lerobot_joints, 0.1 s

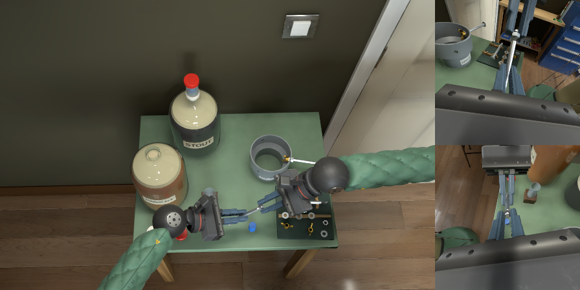R joints 87 28 -86 115 -89 49 165, 636 181 195, 0 70 -71, 98 14 14, 13. L joints 63 73 -73 118 -35 47 -77, 636 239 141, 0 -94 -34, -100 0 0, 8. Torso joints 552. Base. Camera 299 372 1297, 44 -8 -90, -19 -98 0
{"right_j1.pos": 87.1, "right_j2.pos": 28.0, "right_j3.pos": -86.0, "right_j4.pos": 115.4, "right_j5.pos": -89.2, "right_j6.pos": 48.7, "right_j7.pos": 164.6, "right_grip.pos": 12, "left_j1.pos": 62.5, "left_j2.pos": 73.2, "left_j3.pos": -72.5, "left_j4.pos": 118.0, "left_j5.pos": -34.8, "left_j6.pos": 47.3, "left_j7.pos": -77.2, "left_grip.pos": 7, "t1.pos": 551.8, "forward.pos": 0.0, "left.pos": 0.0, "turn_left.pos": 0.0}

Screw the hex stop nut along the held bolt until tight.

{"right_j1.pos": 87.1, "right_j2.pos": 27.9, "right_j3.pos": -86.0, "right_j4.pos": 115.4, "right_j5.pos": -89.3, "right_j6.pos": 48.8, "right_j7.pos": 163.2, "right_grip.pos": 21, "left_j1.pos": 62.5, "left_j2.pos": 73.3, "left_j3.pos": -72.5, "left_j4.pos": 118.0, "left_j5.pos": -34.7, "left_j6.pos": 47.2, "left_j7.pos": -77.2, "left_grip.pos": 0, "t1.pos": 551.9, "forward.pos": 0.0, "left.pos": 0.0, "turn_left.pos": 0.0}
